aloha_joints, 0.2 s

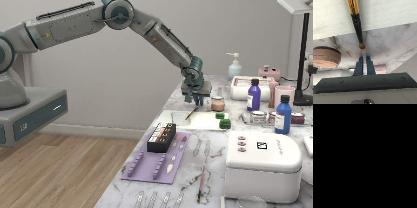R joints -28 68 13 66 44 29 89, 609 509 16, 6 64 -76, -100 9 -1, 8. Torso joints 481. Base. Camera 783 -959 440, -23 93 -28, 97 23 -1
[-0.484, 1.180, 0.221, 1.146, 0.775, 0.514, 1.554, 0.07, 0.481, 0.000, 0.000, 0.000]

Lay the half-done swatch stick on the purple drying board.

[-0.527, 1.195, 0.189, 1.083, 0.764, 0.541, 1.612, 0.00, 0.481, 0.000, 0.000, 0.000]
